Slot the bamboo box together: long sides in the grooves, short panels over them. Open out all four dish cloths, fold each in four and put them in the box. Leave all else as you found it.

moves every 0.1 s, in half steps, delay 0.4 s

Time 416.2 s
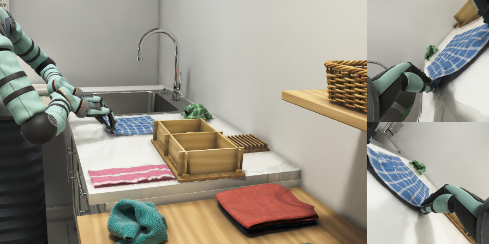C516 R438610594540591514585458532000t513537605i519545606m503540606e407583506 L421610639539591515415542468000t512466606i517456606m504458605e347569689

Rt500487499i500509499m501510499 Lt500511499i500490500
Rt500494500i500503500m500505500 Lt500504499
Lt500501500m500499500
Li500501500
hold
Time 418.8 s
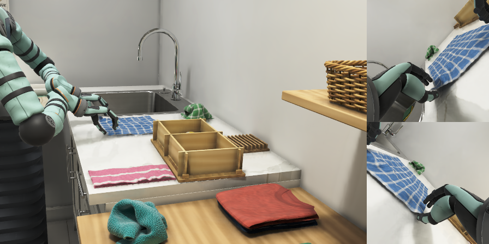C516 R436608592540591514585458532025t512520605i518558605m503558605e406584504 L418607639539591515415542469024t513479604i518443606m504442605e345568691

R504462499495500511500e501504519 L503462503494500513500e517482507
R510460503494502513500e504504528 L511460505495498515500e523480507
R515460505494502515500 L515460505494498515500e526480504
R513466504494500513500 L513466504494500513500
R508474502497498510500 L510474503497500510500
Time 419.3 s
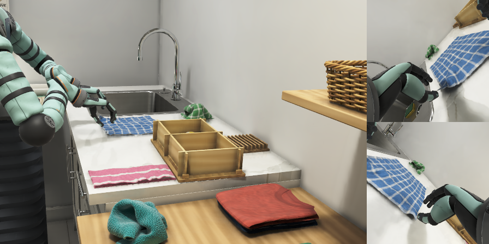C516 R435600591531594512588467533024t512521604i518558605m503558605e406584506 L417599640531594511411533467024t513479604i518443606m504442605e347565693

R502486501 L504484501499500504500
R500494500
hold
hold
hold
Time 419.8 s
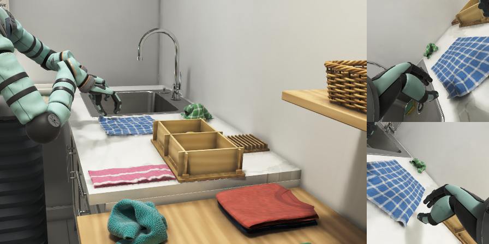C516 R438592592520598508591479534024t512521604i518558605m503558605e407584512 L420591641519598507408521466024t513479604i518443606m504442605e352561693

hold
hold
R501498498500502500500 L501498498
hold
L498498499
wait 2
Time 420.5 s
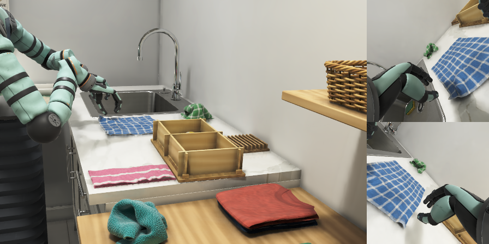C516 R439591592520598508592479534024t512521604i518558605m503558605e407584513 L420591641519598507408521466024t513479604i518443606m504442605e352561693

R508502502499498502500t500494500i500506500m500506500 L506500500499500502500t500505500i500495500m500495500
R517506507497498503500t500488500i500512500m500511500 L518506501499500504500t500511500i500489500m500489500
R528510512496498505500m500510500 L528512504498498506500t500511500i500489500m500489500
R537514517498498508500 L536514506496498507500
R539516518498498508500 L540514506496498507500
R539514518498498508500 L538516505496498507500
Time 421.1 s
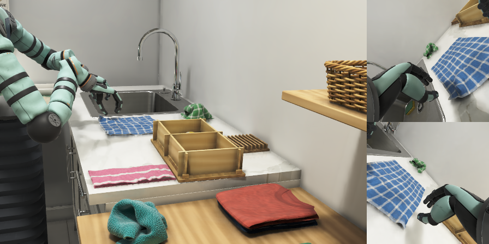C516 R440592593519598507592480534030t512518604i518561605m503561605e409584513 L421592641518598507408520466029t513481605i518440606m504440605e353561693

R539514518498496508500e530478511 L536516506498498508500
R539514518498496508500e530476513 L538514507498498508500
R539516516498498508500e525478516 L538516505495498509500
R537516517498498508500 L538516507496498507500
R530518513498498506500 L530518505498498506500
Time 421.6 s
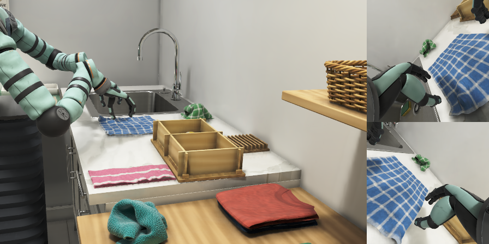C516 R450597597511599504592488537048t512509604i518569605m503569605e416579516 L432597643511599504408512463047t513491605i518431606m504430605e359560690

R521518508499498504500 L520518504499498504500
R509520505 L508522500
R500524500 L500524500
R497524497500500500500 L496522499e498504499
R497520497 L496520499
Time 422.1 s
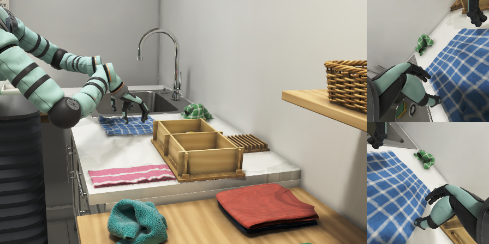C516 R460603602504600502592496539048t512509604i518570605m503569605e420575520 L442603644503600502408504461047t513491605i518431606m504430605e365559687

R498516499 L498516499
R498512499 L498512499
R498506499 L498506499
R498502499 L499502498
R498500499 L499500498
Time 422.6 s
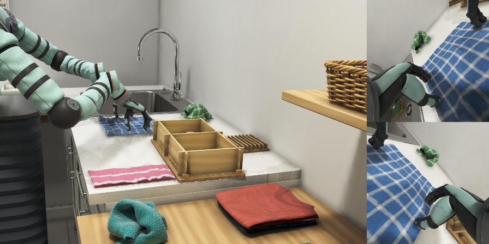C516 R461610602503600502592496539048t512509604i518570605m503569605e419576520 L442610645503600502408503461047t513491605i518431606m504430605e364561686

hold
hold
Rt500506500i500495500m500495500 Lt500494500i500504500m500505500
hold
Ri500495500m500495500 Li500505500m500505500
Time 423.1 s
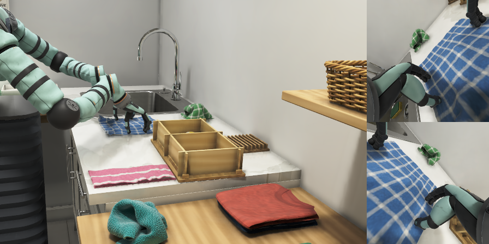C516 R461611602503600502592496539048t512509604i518570605m503569605e419576520 L442611645503600502408503461047t512491604i518431606m504430605e364562685

Rt501504500i500495500m500495500 Lt501495500i500506500m500505500
Rt501504500i500495500m500495500 Li500506500m500505500
Ri500495500m500495500 Lt500496500i500507500m500505500
Rt500504500i500495500m500494500 Lt500496500i500507500m500505500
Rt500504500i500495500m500494500 Lt500496500i500507500m500505500
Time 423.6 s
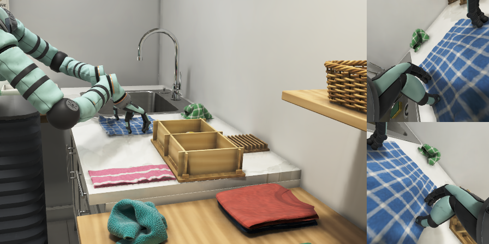C516 R461611602503600502592496539037t512514604i518564605m503563605e419576520 L442611644503600502408503461037t512486604i518437606m504436605e364562685

Rt500504500i500495500m500494500 Lt500495500i500507500m500505500
Rt500504500i500495500m500494500 Lt500495500i500507500m500505500
Rt500504500i500495500m500494500 Lt500495500i500507499m500505500
Rt500504500i500495500m500494500 Lt500495500i500507499m500505500
Rt500504500i500495500m500494500 Lt500495500i500507500m500505500
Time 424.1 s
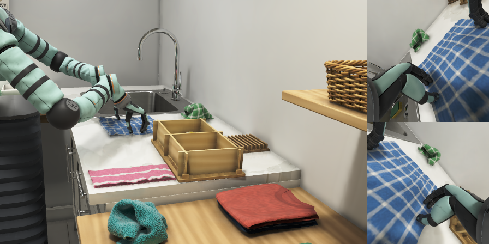C516 R461611602503600502592496539024t513519604i518556605m503554606e419576520 L442611644503600502408503461023t512482605i518447606m504444605e364562685

Rt500505500i500495500m500494499 Lt501494500m500505500
Rt500505500i500495500m500494499 Lt501494500i500505499m500505500
Rt500505500i500494500m500494500 Lt500494500i500505499m500505500
Rt500505500i500494500m500495500 Lt500494500i500504499m500506500
Rt500505500i500494499m500495500 Lt500494500m500506500
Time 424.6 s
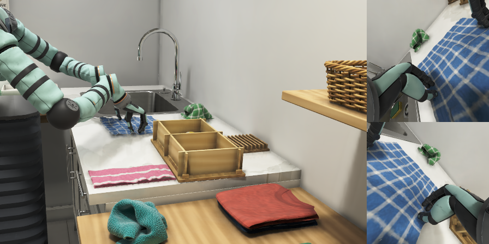C516 R461611602503600502592496539011t513524604i518548606m503546606e419576520 L442611644503600502408503461008t512475605i518457606m504452606e364562685

Rt500506500i500494498 Lt500493500m500506500
Rt500506500 Lt500492499
Rt500506498m501497498 Lt500491499
Rt500510496i499493497m501496497 Lt501492498i499503499m500503498
Rt501513495i498491496m501495497 Lt501490497i499506498m500504498
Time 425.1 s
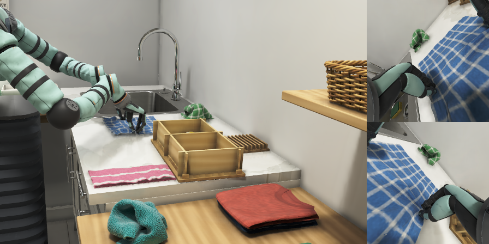C516 R461611602503600502592496539000t513528605i518541605m503539606e419576520 L442611644503600502408503461000t512469606i518461605m504459606e364562685

Lt502486495i499509496m500505497
hold
hold
Li497507497
Li497506497m501503498
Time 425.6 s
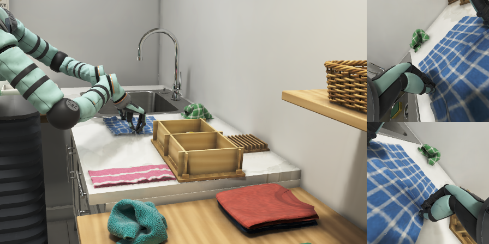C516 R461611602503600502592496539000t513528605i518540605m503540606e419576520 L442611644503600502408503461000t512465605i519460605m503462606e364562685

Rt500506498i501500500m500503500 Lt501497498i498500500m500496500
Rt500494500i501515502m500514501 L500496500t501512500i500486502m499482502
Rt500485500i500524501m500522500 L500496500499500502500t501521500i500474501m500475500
Rt500482500m501524499 L502494501t501523500m500477500
Rt500483499i499515499m501519498 L502492499i499482498m501483499
Rt500487499m500509499 L501492498t500507499m501493499
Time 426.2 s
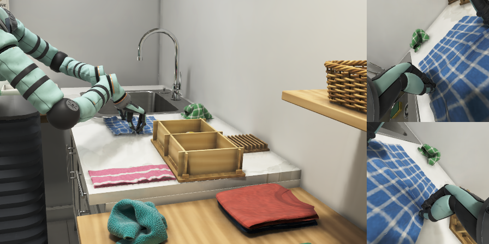C516 R461612602503600502592496539002t513529604i518544606m503543606e419576520 L442611645503600502408503461000t512466605i519458606m503457606e364562685

Rt500491499i500503499m500502500 L500492500499500502500i499497500
L500492500
Rt500498500 L500494500m500501500
L501494498499500502500
Rt500501500 L501494498
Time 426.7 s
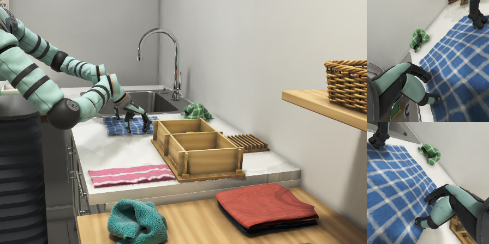C516 R461612602503600502592496539047t513508604i518567605m504568605e419576520 L443610645501600501408502461042t513488604i518433606m504433605e365561685

Rt500502501 L500494500
Rt500503501 L500494500
Rt500504501 L500494500
Rt500505500 L500496500499500502500
Rt500505500
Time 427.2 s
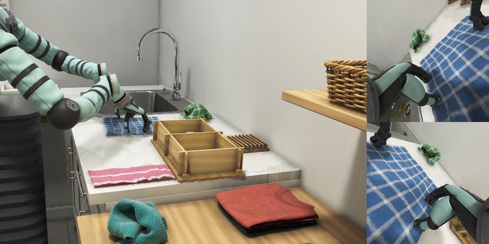C516 R461612602503600502592496539048t513507604i518567605m504567605e419576520 L444609645500600501408501461042t513488604i518433606m504434605e366561685

hold
Rt500503500
Rt500503500
hold
R501498498 L501496498
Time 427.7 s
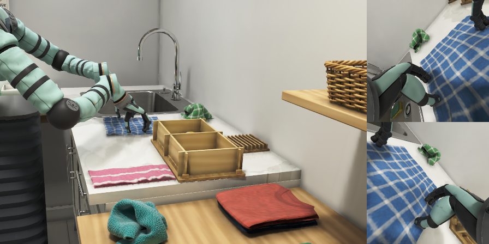C516 R461611602503600501592497539043t513512604i518567605m504567605e419576520 L444609645499600501408500461042t513488604i518433606m504434605e366560685

R501494498500502500500 L502496501500502500500
R500490500499502502500 L504496501500504500500
R500488500499502502500t500499500 L506494502501504498500
R500486500499504502500 L506494502499504498500
R500486500499504502500 L504494501
R500488500499502502500t500499500 L504496501500502500500
R500492500 L502496501
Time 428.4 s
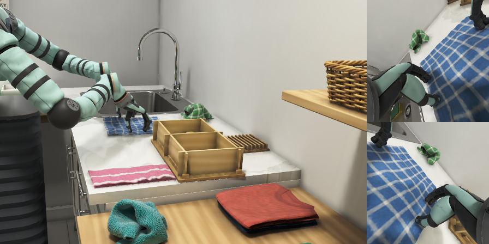C516 R461610602502600501592498538041t513514604i518567605m504567605e419576521 L445609645500600501407500463042t513488604i518433606m504434605e366560685

L500496500500502500500
R499496498
hold
hold
hold
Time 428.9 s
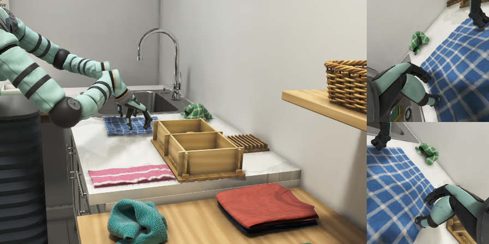C516 R462608602501600501593499537042t513512604i518567605m504567605e420576522 L446608646500600500406500465042t513488604i518433606m504434605e367559686

hold
hold
R496496499
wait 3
R498498499500504500500 L502498499500504500500
R498500499500506500500 L505500497500508500500
R501502498500510500500 L509502497500510500500
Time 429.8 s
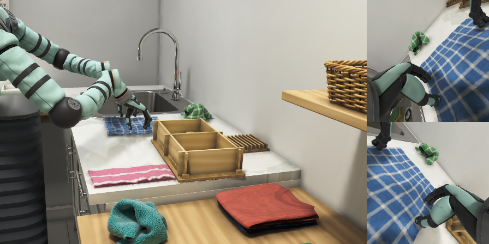C516 R462608602501600501593499537042t513512604i518567605m504567605e420576522 L446608646500600500406500465042t513488604i518433606m504434605e367559686

R501504498500512500500 L511504497501512498500
R498506499500508500500 L507506498501510498500
R498506499500504500500 L503504497500506500500
R499506498 L501504498
R499506498 L499506498
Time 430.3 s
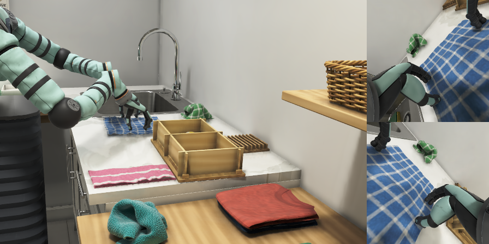C516 R462609602500600500595500530042t513512604i518567605m504567605e418577524 L449609645500600500404500472042t513488604i518433606m504434605e368558686

R498504499 L499506498
R498502499 L498502499
hold
L498500499i500500499
hold
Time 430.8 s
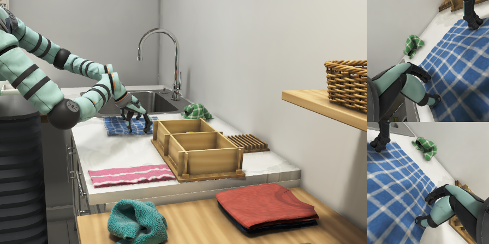C516 R462612602500600500596500528042t513512604i518567605m504567605e418578524 L449612645500600500403500475042t513488604i518434606m504434605e368559685

Rt500499500
Rt500502500i500498500m500498500 Lt500497500i500502500m500502500
Rt500505500i500495500m500495500 Lt500495500i500504500m500504500
Li500504500
Ri500496500m500496500 Lt500495500i500504500m500504500
Rt500504500i500496500m500496500 Li500504500m500504500
Rt500504500i500496500m500496500 Lt500496500
Rt500504500i500496500m500496500 Li500504500m500504500
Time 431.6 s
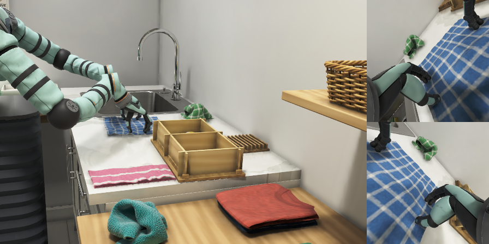C516 R462612602500600500596500528037t512514604i518564605m504564605e418578524 L449612645500600500403500475037t513486604i518436605m504436605e368559685

Rt500504500i500496500m500496500 Lt500496500
Rt500504500i500496500m500496500 Lt500496500i500504500m500504500
Rt500505500i500496500m500496500 Li500504500m500504500
Rt500505500i500496500m500496500 Lt500496500
Rt500505500i500496500m500496500 Lt500496500i500504500m500504500
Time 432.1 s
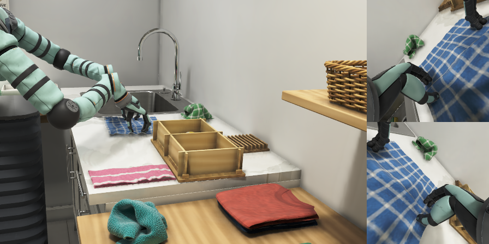C516 R462612602500600500596500528027t512519604i518558605m504558605e418578524 L449612645500600500403500475027t513482604i518442605m504442605e368559685

Rt500505500i500496500m500496500 Lt500496500i500504500
Rt500505500i500496500m500496500 Lt500496500i500504500m500504500
Rt500505500i500495500m500496500 Lt500496500i500504500m500504500
Rt500505500i500495500m500496500 Lt500496500i500504500
Rt500505500i500495500m500496500 Lt500496500i500504500m500504500
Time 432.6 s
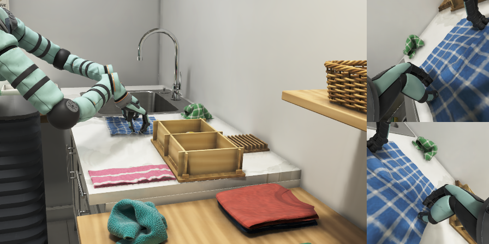C516 R462612602500600500596500528015t513524605i518552605m504552605e418577524 L449612645500600500403500475017t513477604i518447605m504447605e368559685

Rt500506500i500495500m500495500 Lt500495500i500504500m500504500
Rt500506499i500494499m500495500 Lt500495500i500505500m499504500
Rt500507500i500493499m500495500 Lt500494500i500505500m499504500
Rt500503499i500496499m500495500 Lt500493499i500506499m500505500
Ri499498499m500494499 Lt500493499i500506498m500505500
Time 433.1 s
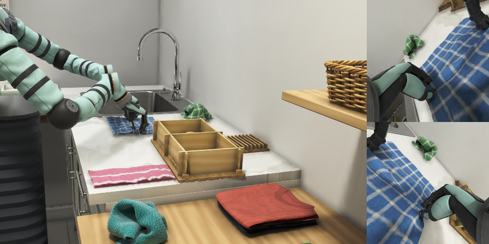C516 R462612602500600500596500528004t513530605i518546606m504546605e418577524 L449612645500600500403500475007t513473605i518452605m504452605e368559685

Rt500511497i499494498m500496498 Lt500497499i500506498m500506500
R499502498t501516496i499492497m500496498 Lt500495498i499503499m500501499
Rt501519495i499491497m500496498 Lt501490497i499504498m501502498
Rm500496497 Lt501485496i499506498m501503498
Rm500495497 Lt501484495i499508497
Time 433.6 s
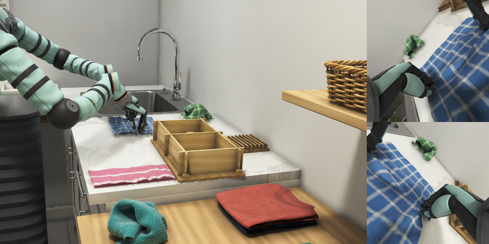C516 R462611602500600501596500528001t512529606i518543606m504541606e418577524 L449611645500600500403500475002t513471606i518457606m503457606e368559685

hold
Ri499489496 Lt501486496
hold
hold
hold
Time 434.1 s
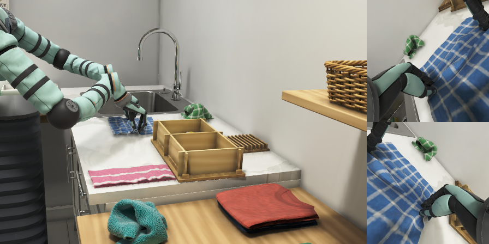C516 R462611602500600501596500528000t512531606i518545606m503543606e418577524 L449611645500600500403500475000t513470605i518457606m504457605e368559685

R501498498 L500498500
R501494496 L500492500
R499486496e507494498 L500486500m500504498
R499480498 L498480499
R498478499 L498476499
R496476499 L498476499
R499474498501500498500 L500474500
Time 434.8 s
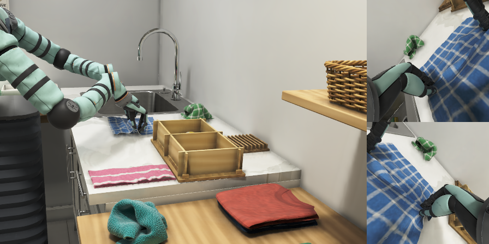C516 R462610602500600500596500528000t512531606i519543606m502543606e418577524 L450610645500600500403500475000t513469605i518457606m504457606e368558685

R501472498 L500472500501500498500
R502466499499500498500 L502466501e507480506
R502462501499500498500 L504460499501500498500e508478507
R502460501501500498500 L504460499501500496500e509482505
R504460499501500496500 L502460501
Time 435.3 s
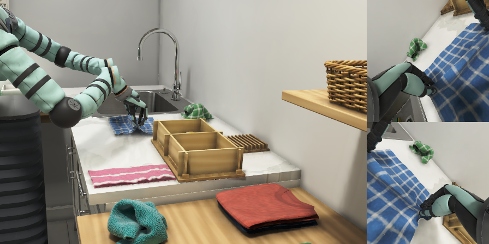C516 R462604602501600501596499528000t512531606i519543606m502543606e419576524 L450604645501600500403501475000t513469605i518457606m503457606e368556686

R504458501501500496500 L502458501501500498500
R502460501 L504460501501500496500
R504460499501500496500 L506460500
R508460500 L508460500501500498500
R512462503501500496500e516482509 L512462503501500496500
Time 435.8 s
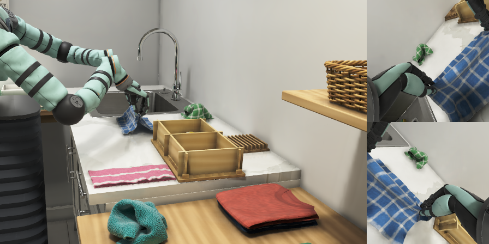C516 R464594602504600501596496528000t512531606i519543606m502543606e421574526 L451594646503600501403503475000t513469605i518457606m503457606e370551688

R515466505e519480508 L515464505
R518466503501500496500 L517466505501500496500
R520466504501500496500 L519466506501500496500
R520466504501500496500 L519464506501500496500
R518466503501500496500 L517466505501500496500
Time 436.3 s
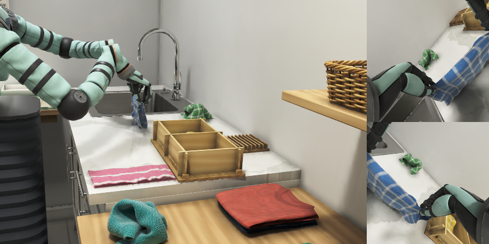C516 R467584603507600502596493528000t512531606i519543606m502543606e425570529 L455584647506600502403506475000t513469605i518457606m503457606e373546689

R514472502501500496500 L513472504501500496500
R508480500 L508480502
R504488499 L504488499
hold
hold
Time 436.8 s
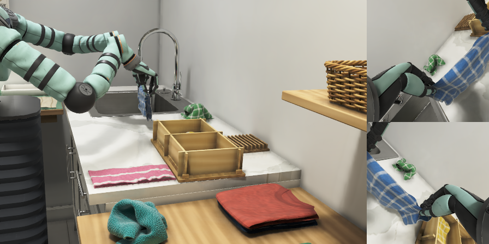C516 R472576605510599503595490528000t512531606i519543606m502543606e428566531 L460576648509600502404510475000t513469605i518457606m503457606e375542688

hold
hold
hold
hold
hold
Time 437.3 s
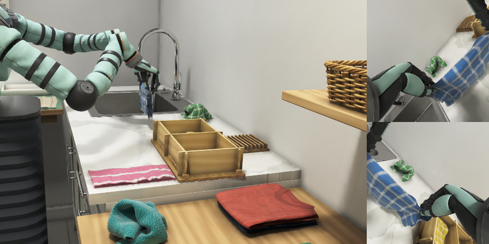C516 R473574605510599503595490528000t512531606i519543606m502543606e428565532 L461574648510599502404510475000t513469605i518457606m503457606e376542688

hold
L496496499
hold
hold
hold
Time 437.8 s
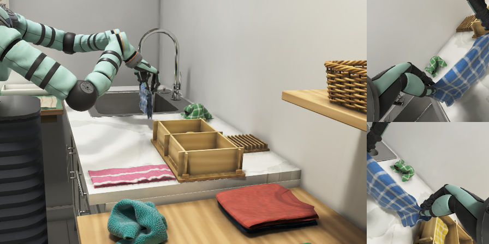C516 R473574605510599503595490528000t512531606i519543606m502543606e428565532 L461574649510599502404510475000t513469605i518457606m503457606e376542688

L498498499
R498504499501500498500 L500504500501500498500
R500512500 L500512500
R501522498501500496500 L501522498501500496500
R501530498 L501530498
R499530498501500496500 L498530499501500496500
R493528496502500494500 L492528498502500494500
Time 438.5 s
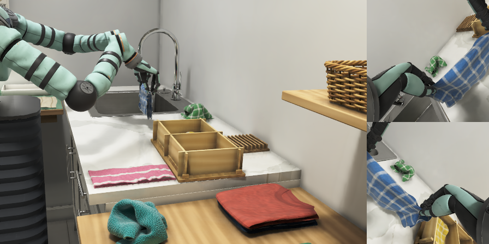C516 R473576605511599503595489528000t512531606i519543606m502543606e428566531 L461576649510599503404511475000t513469605i518457606m503457606e375543688

R479524492502500494500 L479524494502500494500
R469518491502500494500 L469518491502500494500
R464516489502500494500e485516481 L464516489502500494500
R464516487502500494500e485516479 L464516489502500494500
R466518488502500494500e483518480 L464518489502500492500
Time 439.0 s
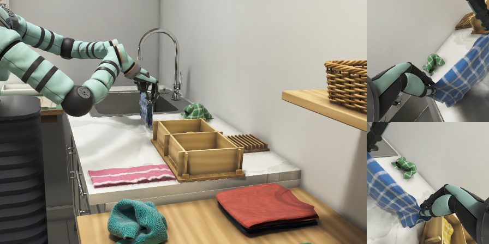C516 R472585605515599504595484528000t512531606i519543606m502543606e425570527 L460585648515599504404515475000t513469605i518457606m503457606e372548688

R466522488502500492500e480520482 L465522490502500492500
R465526490502500492500e481520480 L467526490502500492500
R467528490502500492500e481518480 L465528490502500492500
R467528490503500490500e481518480 L465528490502500492500
R466528488503500490500e479516479 L466528488503500490500
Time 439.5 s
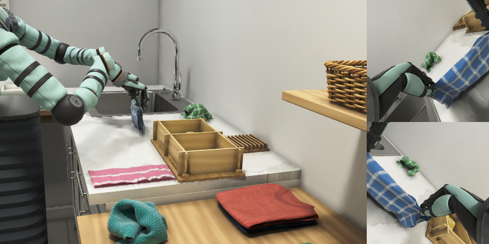C516 R463590602521597506593478528000t512531606i519543606m502543606e420575522 L451590646521598505406522475000t513469605i518457606m503457606e365554690

R466530488502500492500e479516479 L468528488505500491500
R468528488502500492500e480514482 L468528488503500490500
R468530488502500492500e480512482 L465530490502502492500
R467530490502500492500e480512484 L467528490502500492500
R471524492502500492500e483510487 L471526492502500492500
